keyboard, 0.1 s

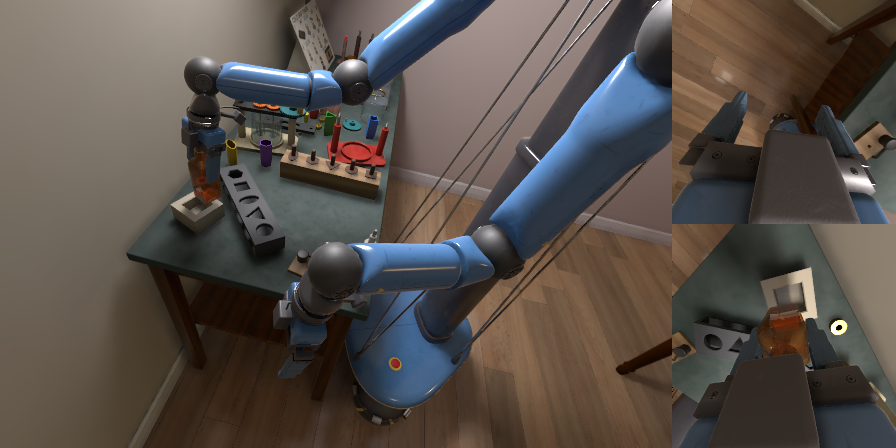R -248 527 645, -10 98 -14, -79 0 61, 56. L -3 575 253, -25 97 -5, -17 0 99, 94. Base. Camera 1439, 11 71 69, 99 -15 0

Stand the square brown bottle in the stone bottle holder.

R> x10 B 7 -8 0.7
